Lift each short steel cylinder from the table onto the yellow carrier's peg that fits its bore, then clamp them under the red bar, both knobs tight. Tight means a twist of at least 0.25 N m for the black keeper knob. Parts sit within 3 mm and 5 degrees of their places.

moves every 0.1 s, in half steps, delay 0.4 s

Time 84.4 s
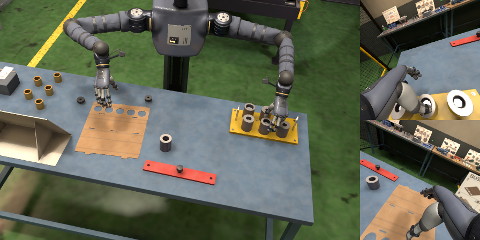C546 R433793569529596495483500402096t515488623i521606624m504606625r487607622l472604602e374761660 L615812554471596497490500600079t515500624i524407626m506407625r490460565l479461559e645765660

L392500482499492502500
L392498482499492502500
L392500482500492502500
L394500481500492502500
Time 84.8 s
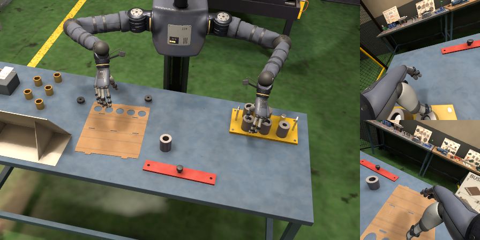C546 R433792569529596495483500402096t515488623i521606624m504606625r487607622l472604602e374761659 L592812551471595496485500599078t515500624i524407626m506407625r490460566l478461559e642766650

L394500481499492502500e448506433
L393500484499492502500e439504431
L393500484500492502500e433504432
L392498482500492502500
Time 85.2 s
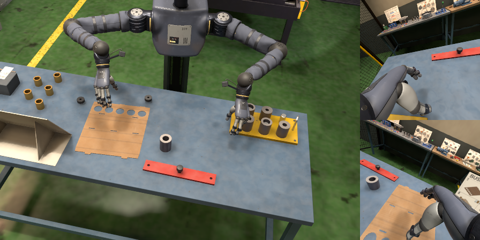C546 R433793569529596495483500402096t515488623i521606624m504606625r487607622l472604602e374761660 L569812547470595494479500598078t515500624i524407626m506407625r490460566l478461559e634768636

L394498481499492502500
L394502481498492500500
L393502484498494500500e411504448
L393502484499494502500e408496453
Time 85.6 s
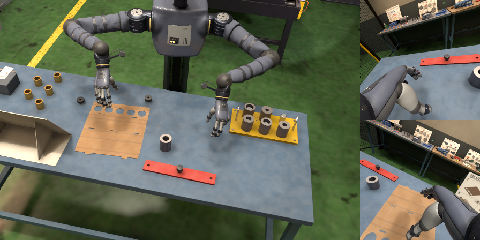C546 R433793569529596495483500402096t515488623i521606624m504606625r487607622l472604602e374761659 L545812543468595492473499596078t515500624i524407626m506407625r490460566l478461559e621769622

L394504481500494502500
L395508483
L401512484
L425520488
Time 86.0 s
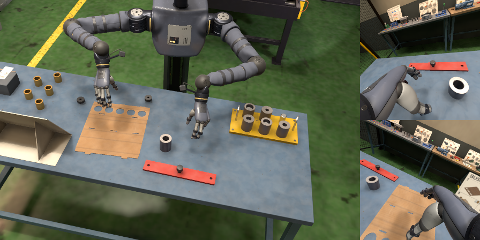C546 R433793569529596495483500402096t515488623i521606624m504606625r487607622l472604602e374761659 L522812539468594489468500595078t515500624i524407626m506407625r490460566l478461559e603771609

L453524493
L481516497
L496506499498500500500
hold
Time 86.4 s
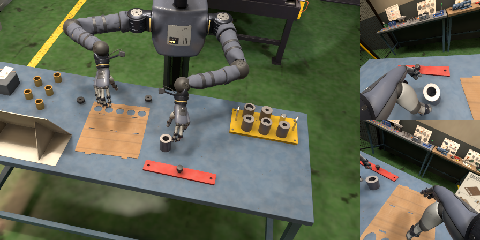C546 R432793569529596495483500402096t515488623i521606624m504606625r487607622l472604602e374761659 L500814535468594490466499594078t515500624i524407626m506407625r490460566l478461559e582772602

hold
hold
hold
L502500500
